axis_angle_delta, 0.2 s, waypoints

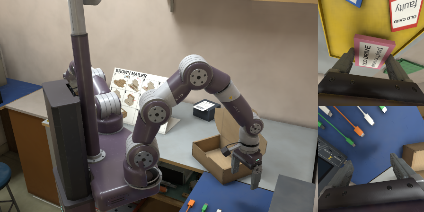R 405 -306 142, 1 0 -100, -3 100 0, 92. L 80 809 47, 27 30 -91, -74 67 0, 77. Camera -271 -989 874, 40 81 -44, 90 -44 -1

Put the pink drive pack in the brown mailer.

right position: 0.0 -0.1 0.0; rotation: -0.71 -0.30 -0.64 0.3
left position: -0.2 -9.8 3.2; rotation: -0.64 0.59 -0.49 5.1; gripper: 6.7
